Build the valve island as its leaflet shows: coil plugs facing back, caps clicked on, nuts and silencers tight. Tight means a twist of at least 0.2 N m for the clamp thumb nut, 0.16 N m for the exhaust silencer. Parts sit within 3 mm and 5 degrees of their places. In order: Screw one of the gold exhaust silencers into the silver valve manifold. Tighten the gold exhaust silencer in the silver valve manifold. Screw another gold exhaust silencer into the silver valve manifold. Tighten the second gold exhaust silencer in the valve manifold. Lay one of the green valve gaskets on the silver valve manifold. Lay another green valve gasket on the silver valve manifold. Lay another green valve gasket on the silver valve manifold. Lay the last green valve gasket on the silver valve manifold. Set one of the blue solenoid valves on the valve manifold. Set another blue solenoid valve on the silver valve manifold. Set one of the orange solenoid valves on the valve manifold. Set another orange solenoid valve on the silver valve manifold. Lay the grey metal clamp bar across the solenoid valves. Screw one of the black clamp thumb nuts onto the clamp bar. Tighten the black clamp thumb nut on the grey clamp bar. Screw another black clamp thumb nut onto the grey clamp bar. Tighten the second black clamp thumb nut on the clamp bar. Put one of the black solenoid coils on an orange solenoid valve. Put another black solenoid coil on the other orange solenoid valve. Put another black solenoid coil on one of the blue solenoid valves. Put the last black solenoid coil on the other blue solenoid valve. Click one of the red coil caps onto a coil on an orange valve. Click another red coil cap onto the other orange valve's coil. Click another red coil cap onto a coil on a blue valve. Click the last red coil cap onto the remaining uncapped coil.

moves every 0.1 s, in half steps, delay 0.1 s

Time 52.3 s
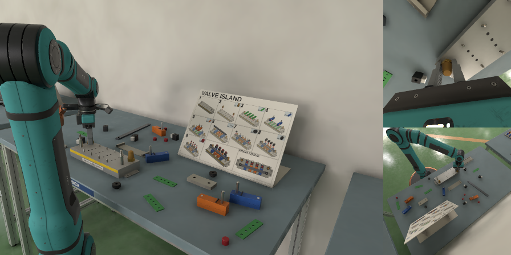C518 R392605517500600500514500401023

R500498500500644500500
R500498500500644500500
R500498500500644500500
R500498500502644500500
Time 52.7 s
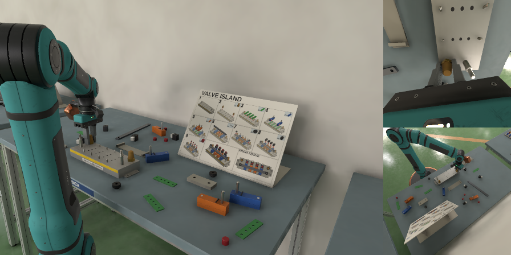C518 R392605517500600500439500421023

R500498500502644500500
R500498500502644500500
R500498500502644500500
R500498500502644500500
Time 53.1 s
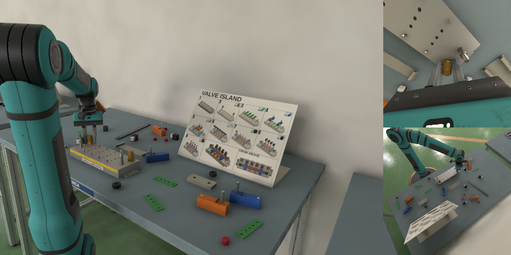C518 R392605517500600500401500489023

R500498500502644500500
R500498500502644500500
R500498500500644500500
R500498500500644500500
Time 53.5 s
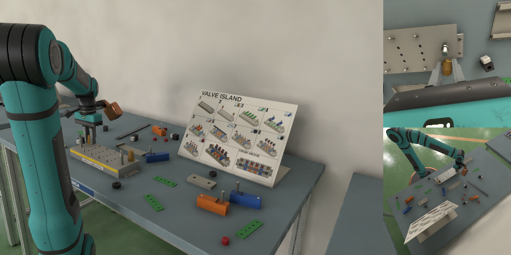C518 R392605517500600500423500564023

R500498500500644500500
R500498500500644500500
R500498500500644500500
R500498500500644500500
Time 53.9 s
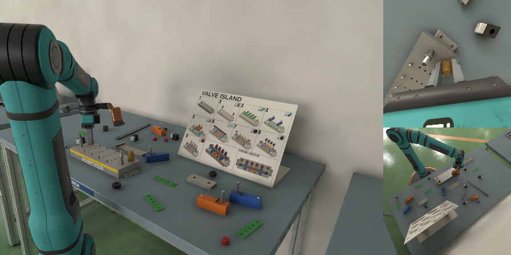C518 R392605517500600500492500600023

R500498500500644500500
R500498498500644500500
R500498498500642500500
R500498498500626500500
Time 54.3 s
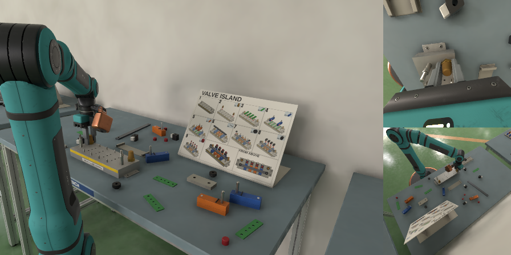C518 R392605517500600500566500575023

R500498498500604500500
R500498498500568500500
hold
hold
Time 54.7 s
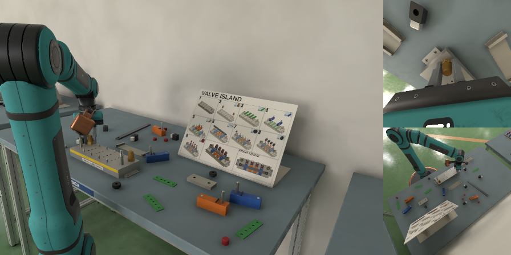C518 R392606517500600500593500537023

hold
hold
hold
R500498498500484500510
R500498498500464500500
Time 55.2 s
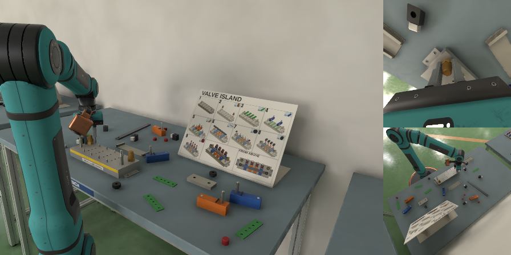C518 R392606517500600500593500536024

R500498498500428500500
R500498498500394500500
R500498498500370500500
R500498498500360498500
